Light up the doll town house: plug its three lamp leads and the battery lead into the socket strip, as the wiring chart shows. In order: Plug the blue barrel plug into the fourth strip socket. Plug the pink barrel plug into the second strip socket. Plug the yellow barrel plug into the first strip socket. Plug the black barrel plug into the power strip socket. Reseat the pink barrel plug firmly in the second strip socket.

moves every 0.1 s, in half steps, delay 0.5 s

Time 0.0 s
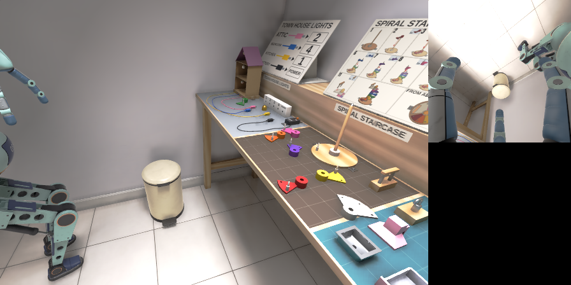C531 R376546367500600500433501574142t500418647i571541647m429541647e310446411

hold
B501499499
B503497498
B507494496
B510490494
B513486493
B517483491
B520481489
B522478486
B524475485
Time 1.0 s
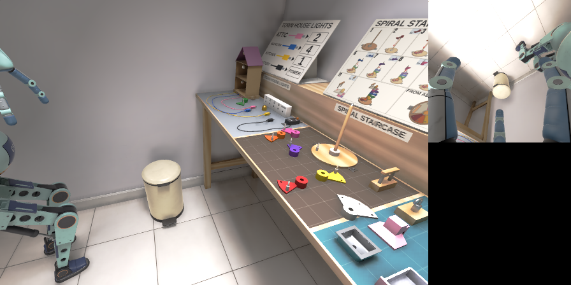C531 R377546366501600500433501574142t500418647i571541647m429541647e312446411

B527473484
B530470483
B532468482
B533467481
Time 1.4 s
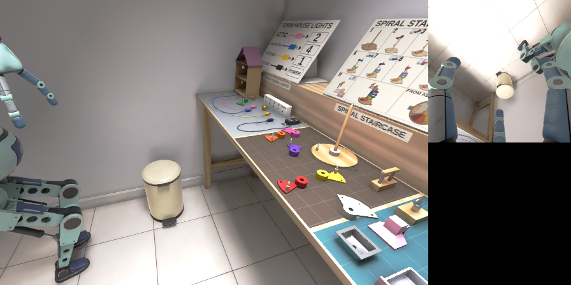C531 R386546363501600500435501576142t500418647i571541647m429541647e322446410

B535464479
B536463478
B538461477
B538462478
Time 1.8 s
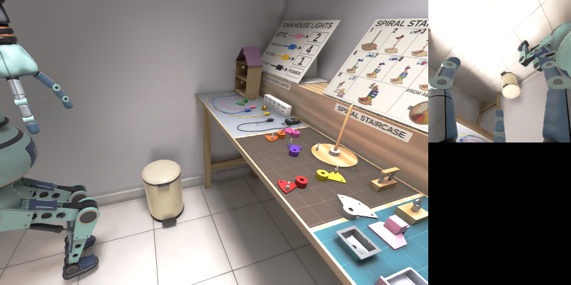C531 R399546357501600500439501579142t500418647i571541647m429541647e338446407

B539461477
B540460476
B540459476
B539460477
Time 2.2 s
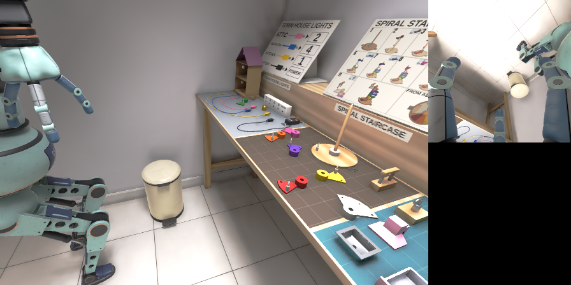C531 R417546349501600500444501583142t500418647i571541647m429541647e359446402

B538461478
B538462478
B537462478
B535464479
